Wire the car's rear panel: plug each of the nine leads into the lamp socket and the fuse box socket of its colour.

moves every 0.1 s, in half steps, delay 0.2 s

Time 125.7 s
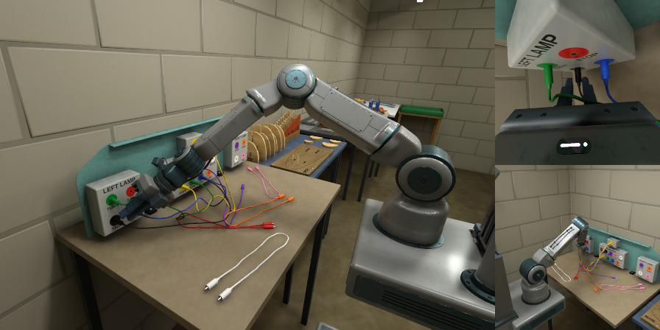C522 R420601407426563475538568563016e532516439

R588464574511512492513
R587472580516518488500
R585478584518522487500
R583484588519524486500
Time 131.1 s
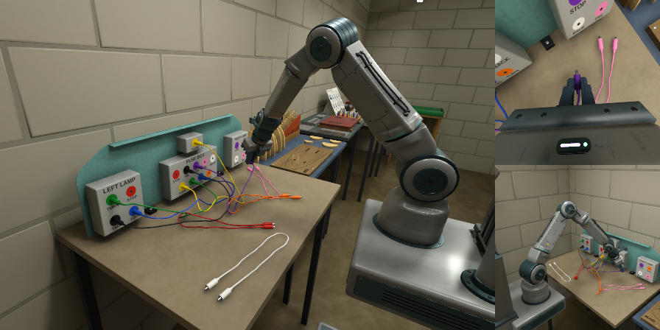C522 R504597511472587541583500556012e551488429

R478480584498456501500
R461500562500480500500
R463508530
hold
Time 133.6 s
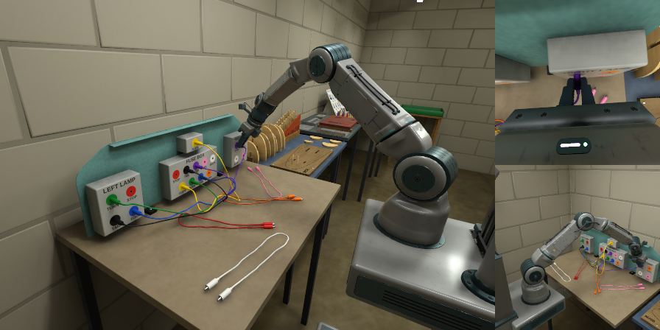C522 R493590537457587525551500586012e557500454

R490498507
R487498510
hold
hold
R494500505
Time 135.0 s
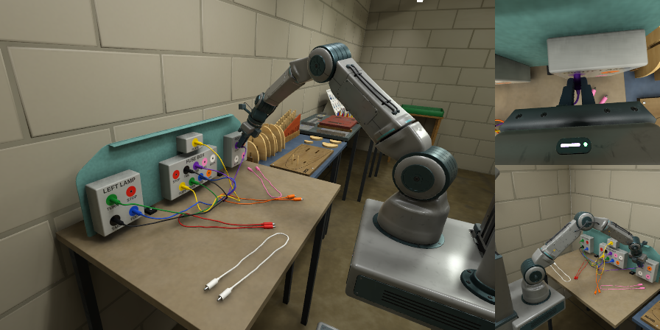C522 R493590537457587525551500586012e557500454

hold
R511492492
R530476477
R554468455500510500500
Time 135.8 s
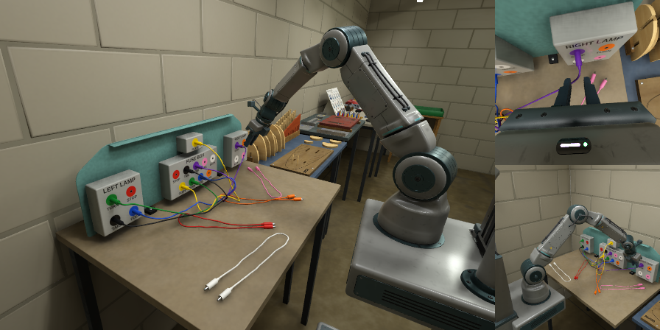C522 R504586527460586530561501580023e562489447

R553516438500576497500
R551518442500576500500e415520374
R549516446502576499500e406542371
R548516447502576499500e405562373
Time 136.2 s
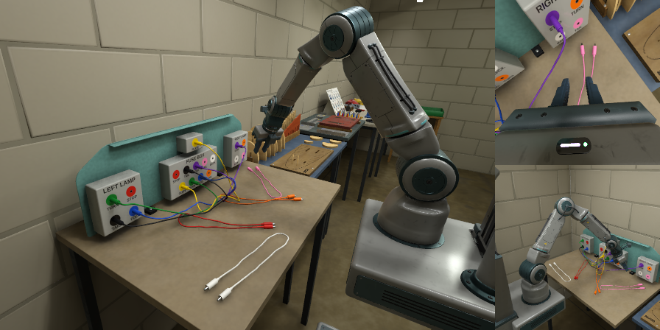C522 R515589513479587545591500542030e556483426

R546516445502576499500e409578378
R546516445502576499500
R544518445502576499500
R545522444502576499500
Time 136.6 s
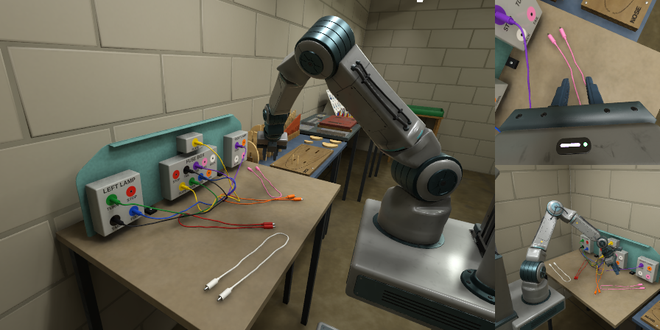C522 R525592502503587549600501492030e539493402

R548524441502576499500
R552528436500574500500
R554536432500572500500
R549542436499560498500
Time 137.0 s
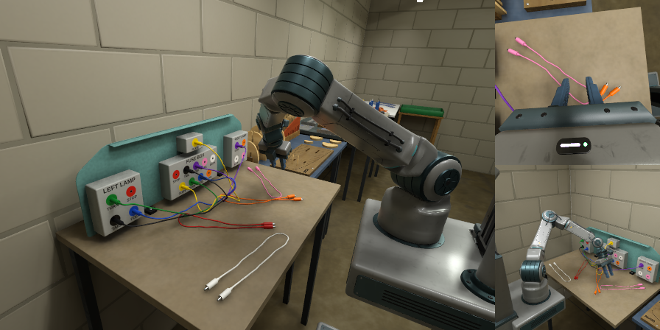C522 R534597490528587542582501443030e526511386

R540546447499540498500
R526536465500520500500e494528485
R512520483
hold
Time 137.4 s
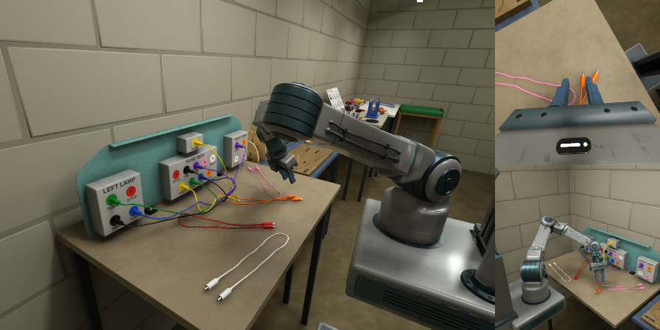C522 R543605478541587528557500418030e522523379

hold
hold
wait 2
R500498503
hold
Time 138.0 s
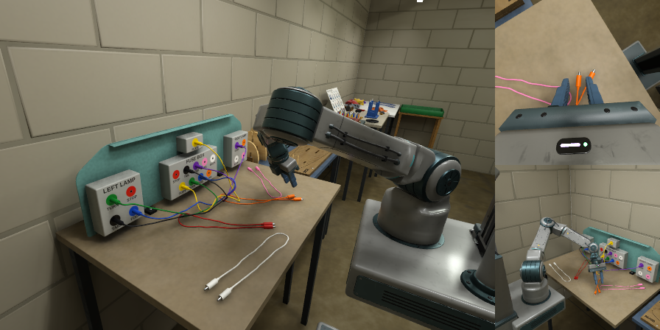C522 R544606477541587528556501417030e521524378

hold
hold
R503526500500514500488
R504552502500526500500
R504564502499526498500
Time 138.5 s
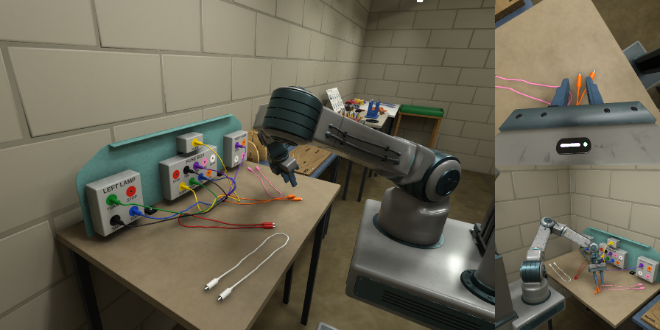C522 R544606477541587528556501417030e521524378

R501556502500516500500
R502544499498508501500
R500532500
R501518502
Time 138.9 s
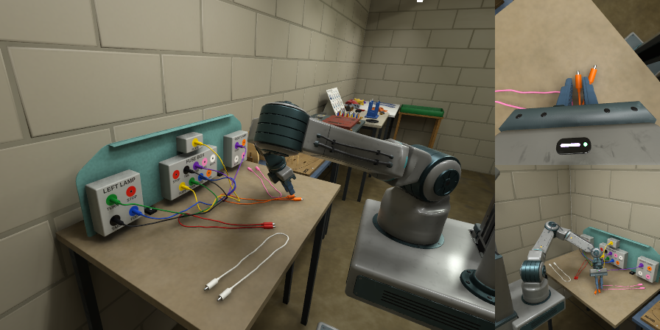C522 R544617477546586521543500410018e518533383

hold
R500504500500500500483
hold
R502504499
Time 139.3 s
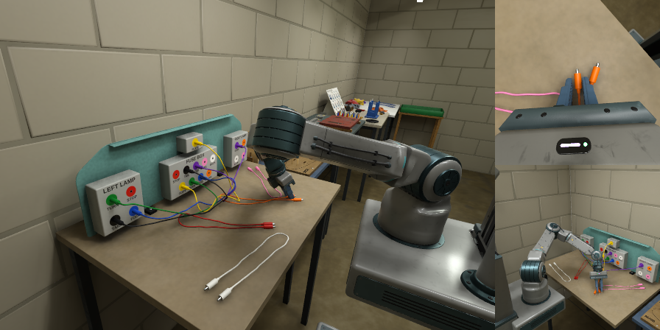C522 R544621477545587521542500409017e517535385

hold
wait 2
R493476500500490500500e505488484
R481448502501476502500
R465426506505456504500
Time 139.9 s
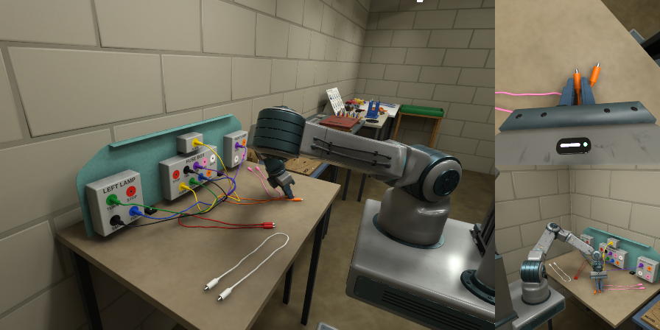C522 R544621478545587521542500409012e517535385

R454428509505442504500
R443442510506434505500
R436460508506432505500
R432474506505430506500
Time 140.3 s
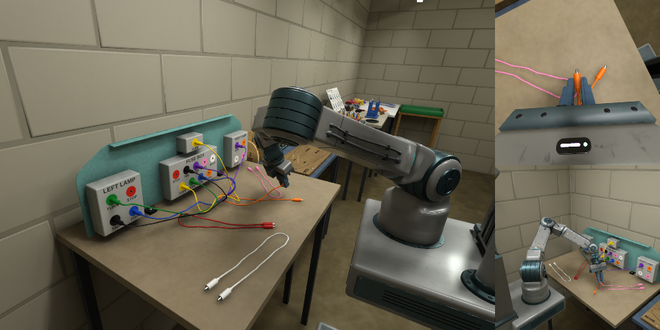C522 R537607479534587536568503427012e521524378

R432480506503430508500
R433484508502430509500
R435486506500432507500
R435488504500432507500
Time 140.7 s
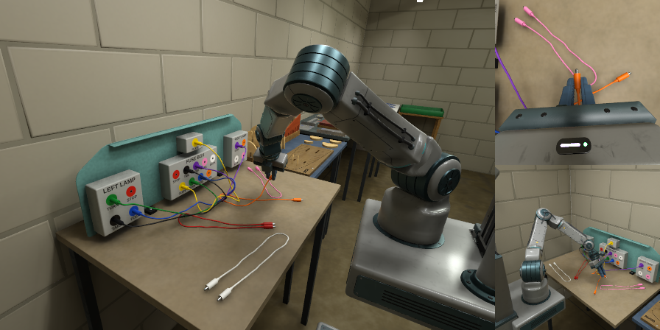C522 R523602480509586550594509467012e531507377

R434488502499432508500
R441486502499438508500
R447486502498446507500
R450488500496450505500
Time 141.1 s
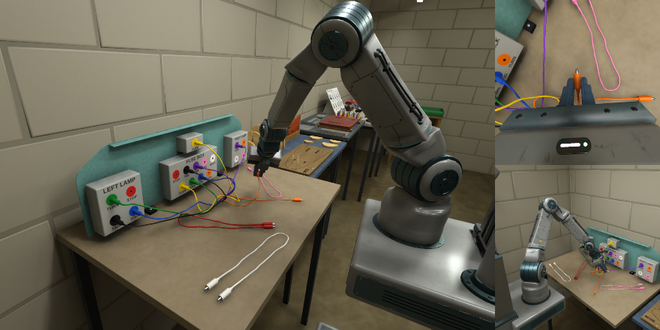C522 R510600481481586548598514513012e545487396

R451492502496452505500
R452496503496452505500
R448500504495452506500
R436506505494446505500
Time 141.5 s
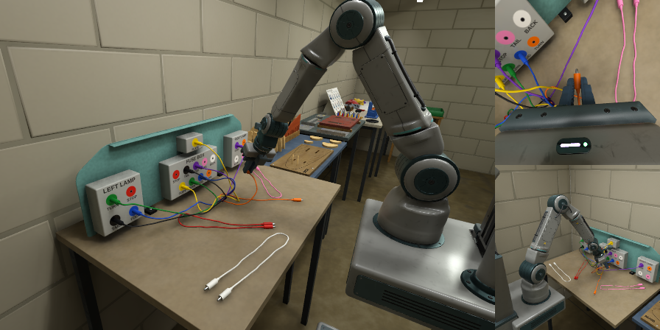C522 R501597482464585538588518545012e559479419

R426510511492440506500
R414522519492442506500e507560612
R413534528494450505500e483572595
R428546524495470504500e466570565
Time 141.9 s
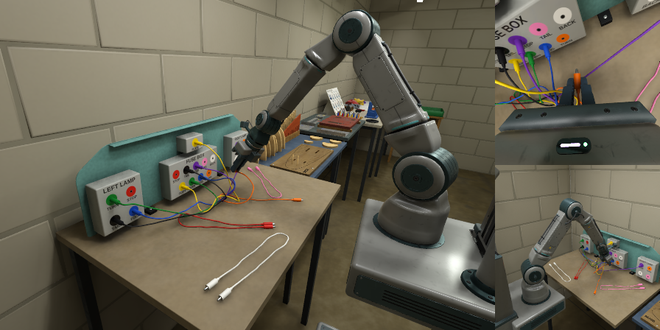C522 R487598484450585519564522573012e568482440

R450546520e466556541
R476532511
R492514503500500500500
hold
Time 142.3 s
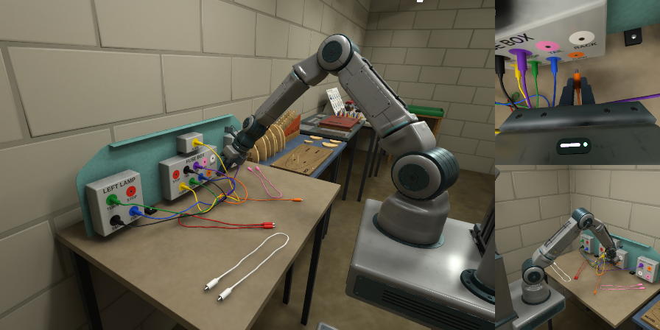C522 R475606490446584507550525583012e563495454

R502500499
hold
hold
R491502504
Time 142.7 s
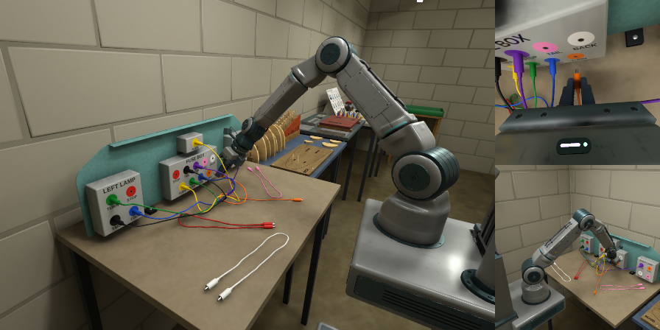C522 R474606490446584507550525583012e562497455

R480502510
R474502515
R475500514
R481500512
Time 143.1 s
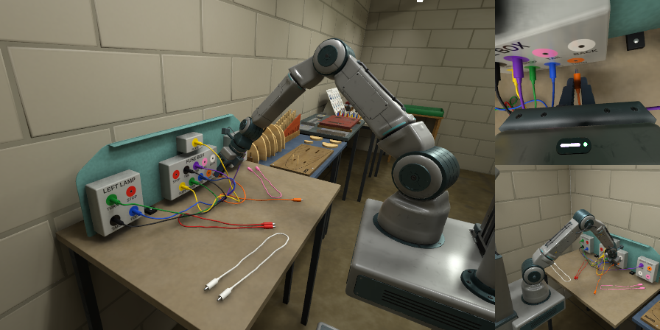C522 R472607491446584507550525583012e560498455

R483500510
R484500509
R483500510501500502500
R484500509502502503500
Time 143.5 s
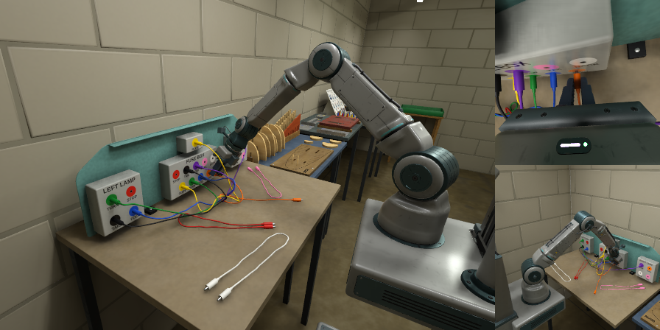C522 R468607493446584507550525583012e557500455

hold
hold
R489500508
R486500508
R484500509
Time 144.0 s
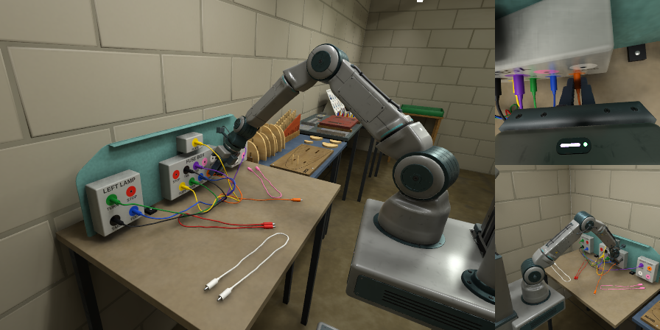C522 R467607494446584507550525583012e556501455

hold
hold
R494500505
R498500501501500502500
R500500500
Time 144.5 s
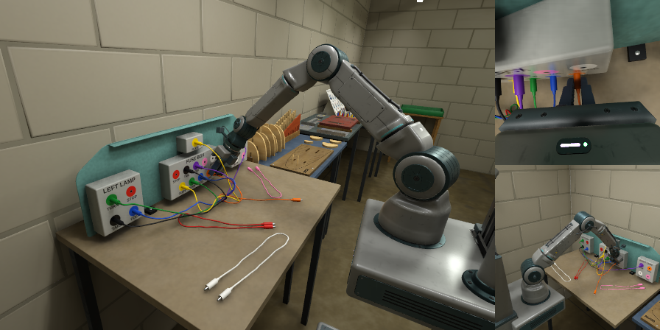C522 R467607494446584507550525583012e556501455

hold
hold
R500500500500500500511
hold
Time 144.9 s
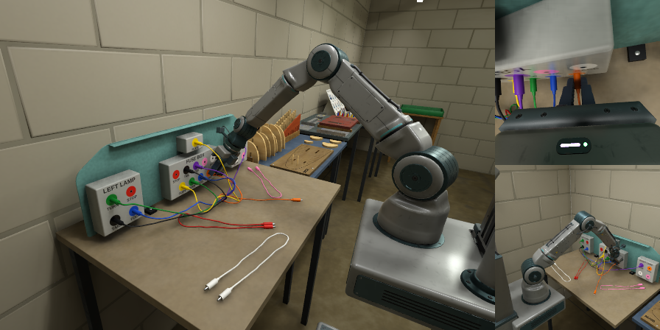C522 R467607494446584507550525583012e556501455

hold
hold
R503498498
R523486490
R548468481
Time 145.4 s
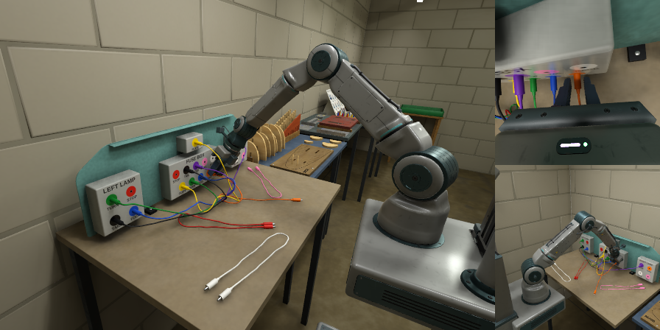C522 R467607494446584507550525583023e556501455

R578456477502502499500
R594454475502504499500
R601458482503508498500
R607462492505512496507
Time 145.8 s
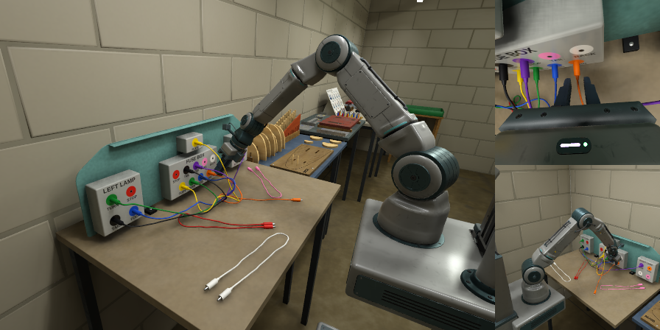C522 R476602491446584508550524583023e563494453

R607468512506516495500
R604474535508518494500
R593484558507520492500
R582492576508522491500
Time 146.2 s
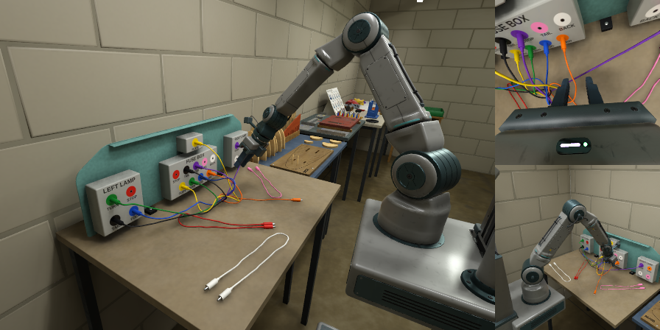C522 R497594489449585515557521580030e578481447

R568500591508522491500
R557506600508522491500
R544514605508522491500
R529520606508522491500
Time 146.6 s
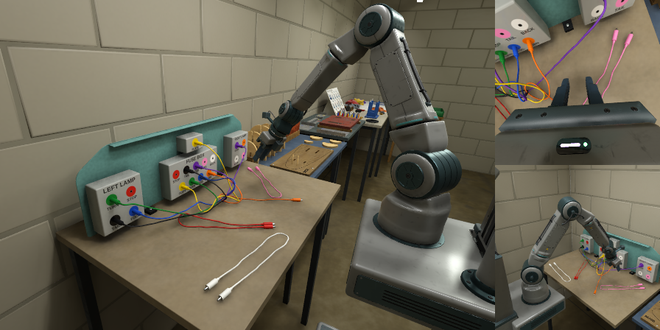C522 R514592502456586526569513571030e583478444

R504528605508520491500
R478536601507518492500
R452544586507516492500
R436546568505514494500
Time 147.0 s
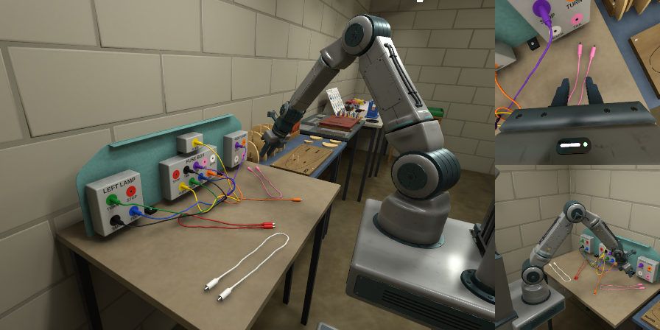C522 R520595523466587536579506561030e575484449

R433542548504510495500
R444536535
R467522520
hold
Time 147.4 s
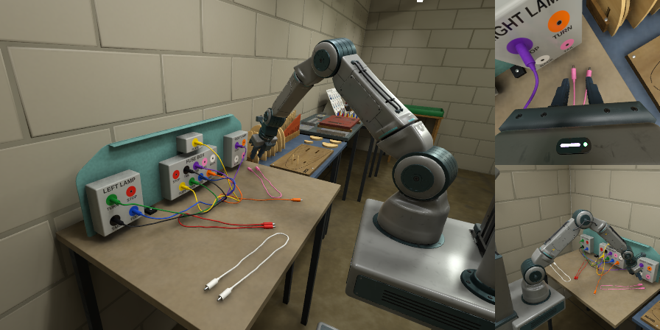C522 R510604538474587542585500553030e557498453

hold
hold
hold
R500528500500504500500
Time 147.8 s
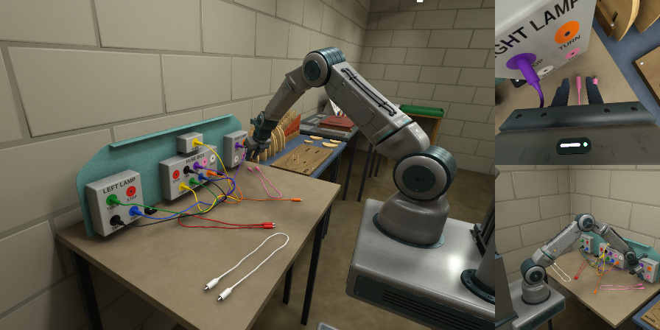C522 R505607541474587542585500553030e553503454

R500552500501506502500
R500564500
R501550502500502500500
R502538499
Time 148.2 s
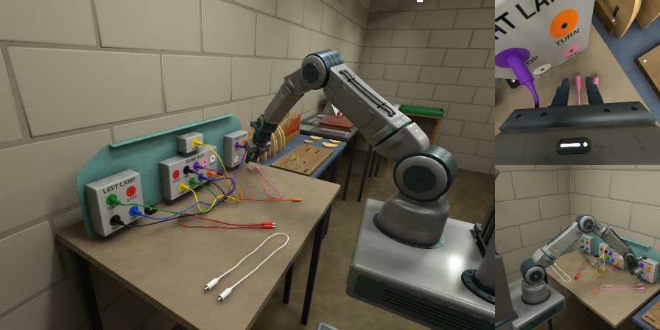C522 R505612541475587543586500551030e552505455

R499530498
R500518500
hold
hold
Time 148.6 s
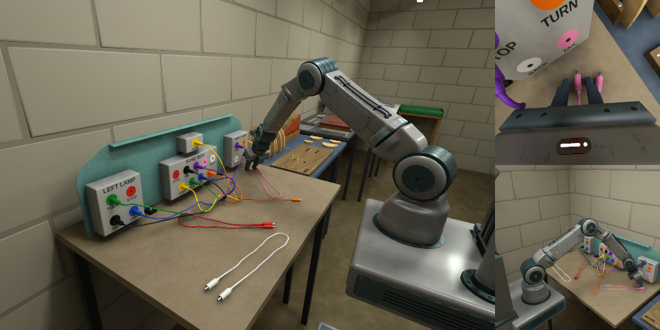C522 R505620541475587543586500550030e551510458

R501504502500502500470
hold
hold
hold
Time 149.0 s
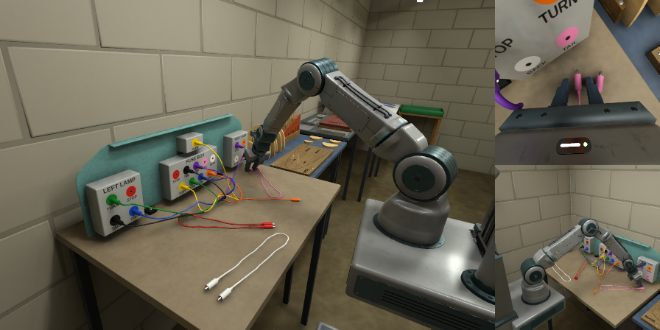C522 R506620541475586543587500550023e551510458

hold
hold
R512482486498498501500
R528458467497494502500
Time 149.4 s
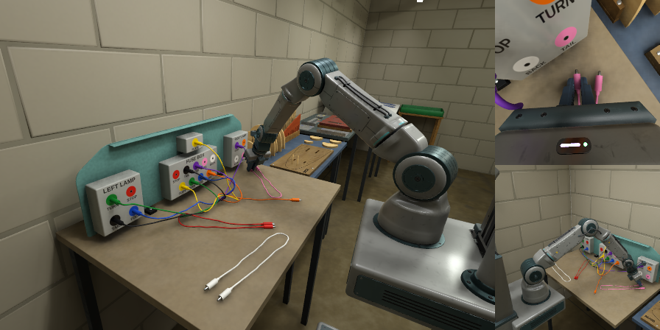C522 R506620541475586544587500550011e551510458

R549442446495490506500
R558444427491486512500
R533448410488480514500
R500448400488478517500
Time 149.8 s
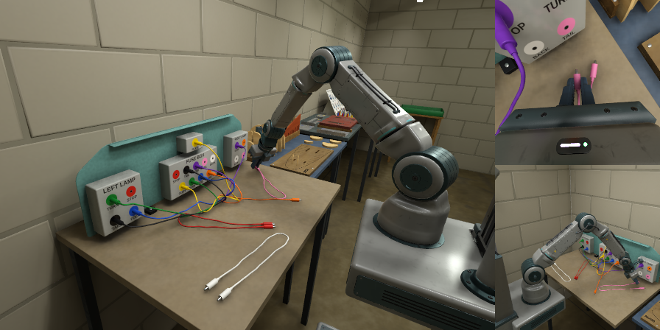C522 R512613533470587541584504554011e559501457

R471450394486476515500
R461452394485474516500
R459450396485474516500
R457452395482474516500
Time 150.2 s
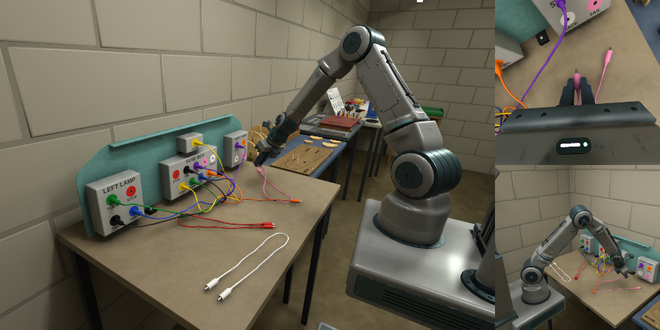C522 R512603513456585528575517565011e579488457

R452452396482474516500e537484492
R444458402482476513500e521492494
R424470419484478512500e494506505
R404484439484480509500
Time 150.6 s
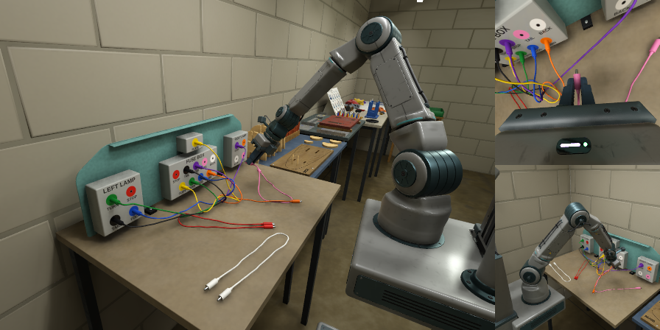C522 R503593493444582510560532574011e589484455

R388500461486484508500
R389510478492490506500
R406514501
R428514517500498503500
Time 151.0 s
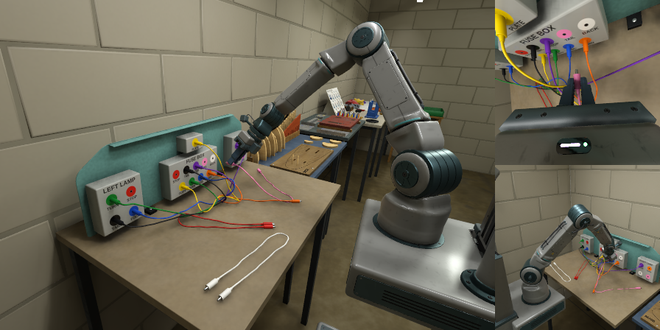C522 R483591482439579495548542577011e583487457

R460508517
R486502508500500500500
hold
hold
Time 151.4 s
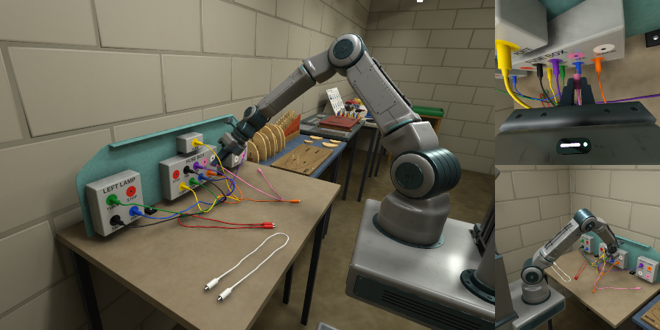C522 R471593484438578493546544577011e572494460

hold
R501500502
hold
R501500502
hold
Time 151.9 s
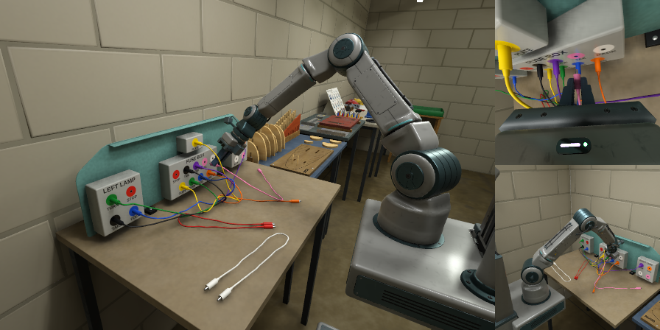C522 R471593484438578493546543577011e572494459

hold
hold
R488500507
R478500514
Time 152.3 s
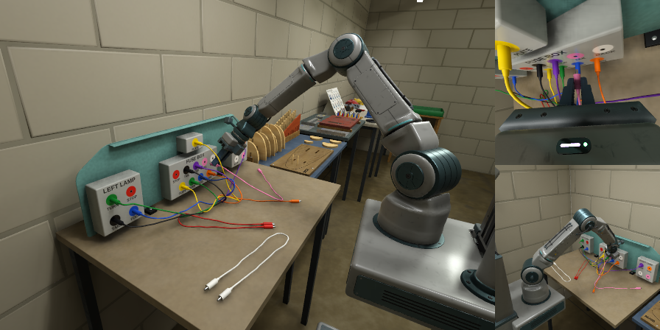C522 R471593484438578493546543577011e572494460

R472500516
R477500512
R481500512501500502500
R483498510
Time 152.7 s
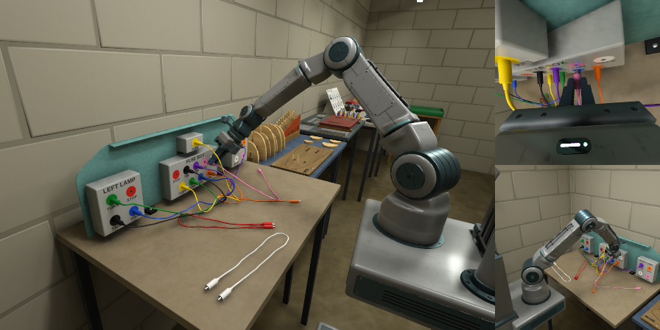C522 R467593487438578493546544577011e569496460

R484500509501502502500
R483500510
R484500509
hold
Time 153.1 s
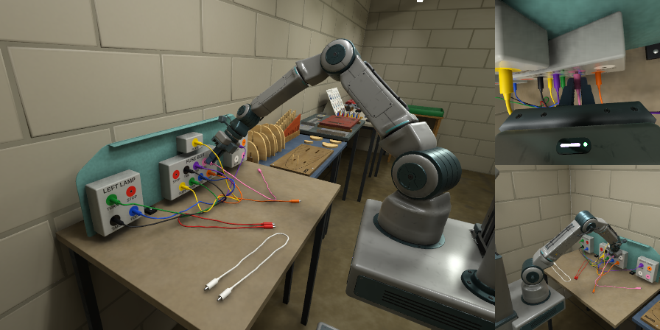C522 R465593488438578493546543577011e566498460

hold
R483500510504502505500
R480500513
hold
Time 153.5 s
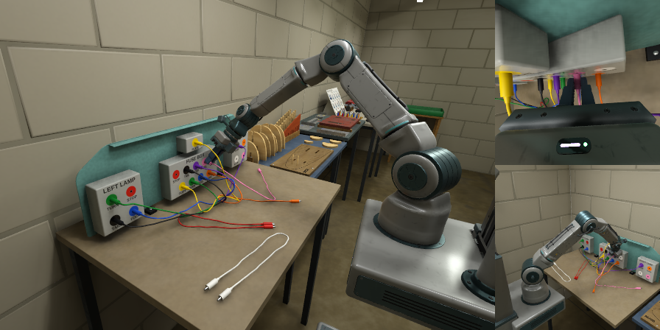C522 R464593488438578493546543577011e566498460

R481498512
hold
hold
R494500505501502504500
R502500499501502502500
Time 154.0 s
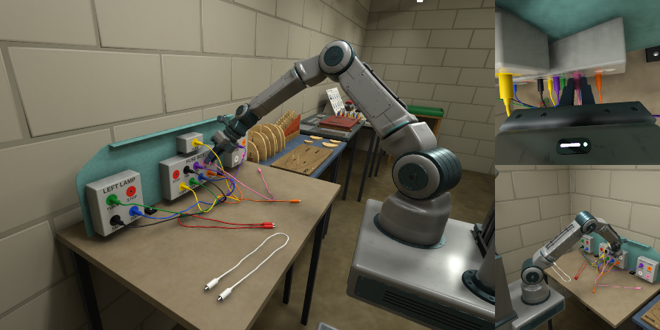C522 R464593489438578493546543577011e565499460

R503500498
R503500498500500500500
hold
hold
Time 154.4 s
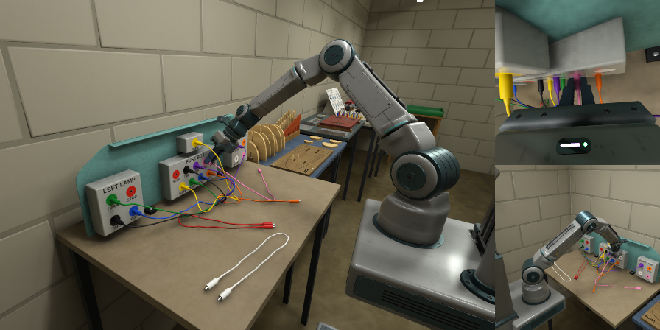C522 R464593489438578494546543577011e566498460

R503500498500500500510
R503500498500500500506
R506496498
R526482495
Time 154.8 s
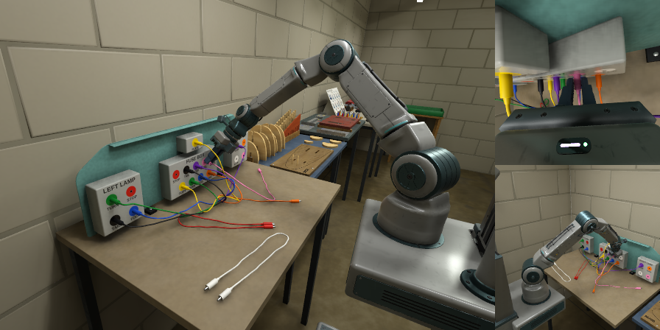C522 R464593488438578494546543577021e566498460

R556466488
R588454477
R607458473500502500500
R612482503505510496500
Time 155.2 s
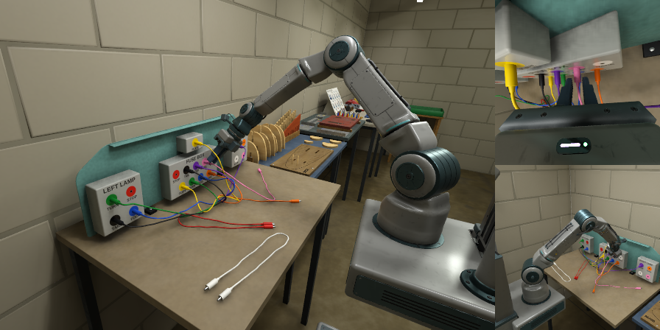C522 R469590487437578494546543577017e571494459

R608508544508520491513
R591528582518536484500
R578534597523550478500
R561530592525554474500
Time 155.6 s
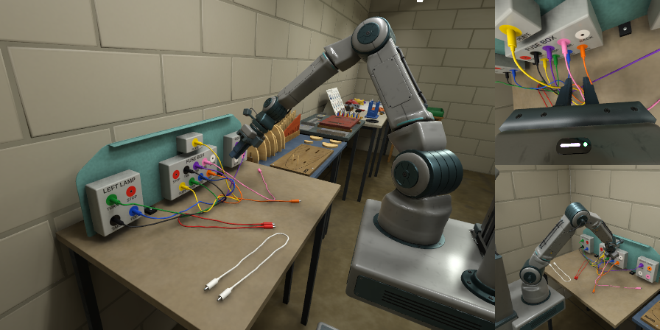C522 R491586488439579501552540575030e586484455

R552526586522554473500e395496424
R547526590520552473500e384516429
R552532603518554471500e372544443
R554536612515546474500e384562472
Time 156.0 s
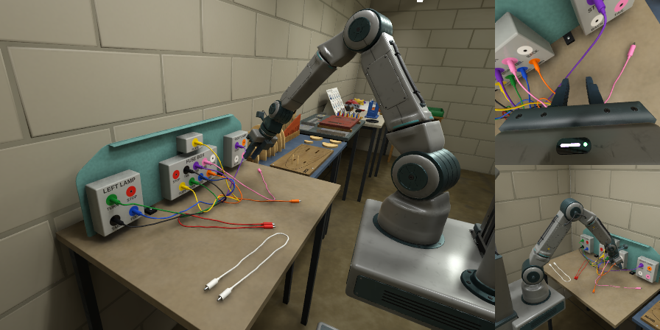C522 R504592505458585530580519556030e574481443

R548540614510528483500
R538544604504512492500
R521548582
R503540550
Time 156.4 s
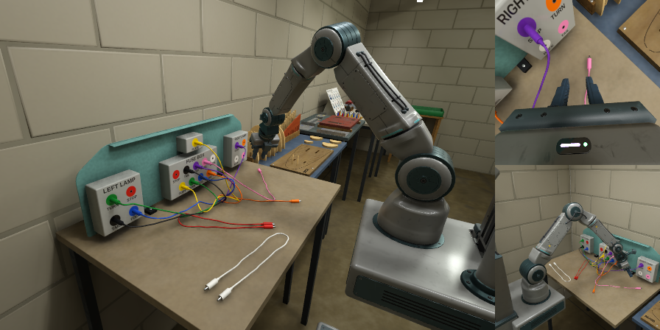C522 R514599526483587547595501532030e554491439

R496522521
hold
R500498500
hold
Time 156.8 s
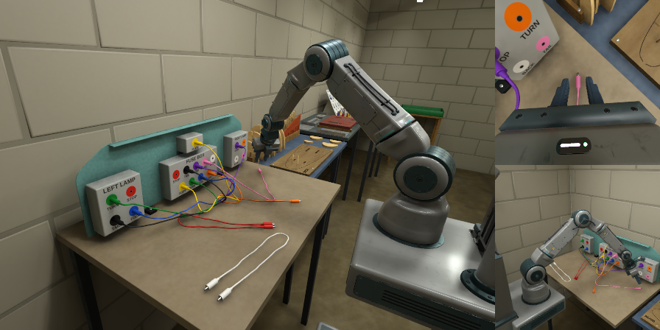C522 R517607538485587547595500530030e553498449

hold
hold
hold
R499500498
